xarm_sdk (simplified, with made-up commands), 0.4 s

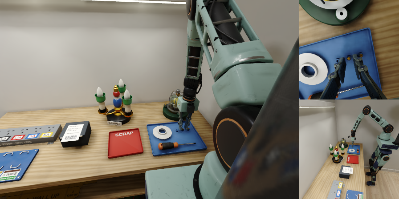R 492 -103 41, 0 0 -100, 2 -100 0, 22. Base. Camera -87 187 580, 85 -13 -51, -14 -99 2
arm.set_servo_cartesian([492.2, -102.7, 40.9, -179.9, 0.0, 1.1])
arm.set_gripper_position(136)
base.move(0.0, 0.0, 0.0)

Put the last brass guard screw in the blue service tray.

arm.set_servo_cartesian([523.3, -82.5, 66.0, -179.8, -0.1, -16.0])
base.move(0.0, 0.1, 0.0)
